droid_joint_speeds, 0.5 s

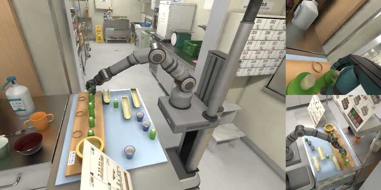R joints 0 42 -15 83 -52 27 85, 622 -195 116, 13 -15 -98, 61 -77 20, 45, tips 13 10 104, 18 68 106, 3 68 105. Torso joints 580. Base. Camera 534 706 651, -25 -81 -54, -97 25 6

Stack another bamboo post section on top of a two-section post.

[-0.17, -0.32, -0.08, 0.29, -0.03, 0.22, 0.14, 0.41, 0.000, 0.000, 0.000, 0.000, 0.002, 0.000, 0.000, 0.002, 0.000, 0.000, 0.000, 0.000, 0.000]
